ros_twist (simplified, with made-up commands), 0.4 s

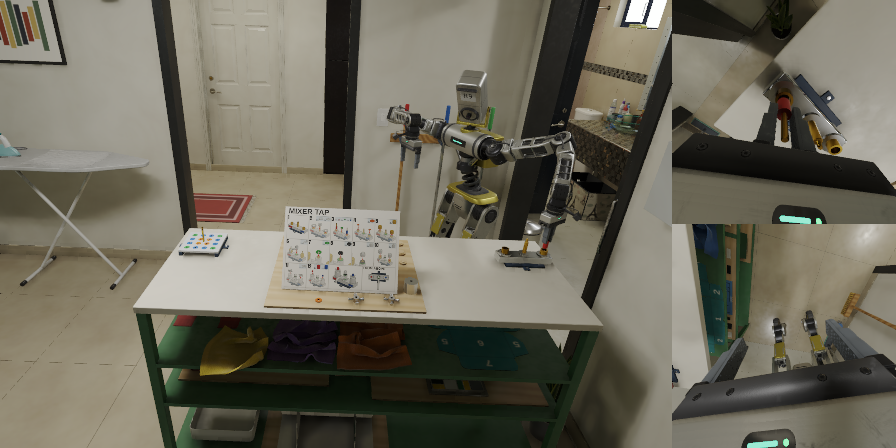R 404 9 264, 0 0 -100, 0 -100 0, 110. L 147 668 112, 0 0 -100, 99 13 0, 19. Base. Camera 1605 1726 927, -38 -81 -44, -91 41 3

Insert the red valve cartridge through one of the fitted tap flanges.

right_twist: {linear: {x: 0.000, y: 0.000, z: 0.000}, angular: {x: 0.00, y: 0.00, z: 0.00}}
right_gripper: {position: 0.110}
left_twist: {linear: {x: 0.000, y: 0.000, z: -0.026}, angular: {x: 0.00, y: 0.00, z: 0.00}}
left_gripper: {position: 0.011}
cmd_vel: {linear: {x: 0.000, y: 0.000}, angular: {z: 0.000}}
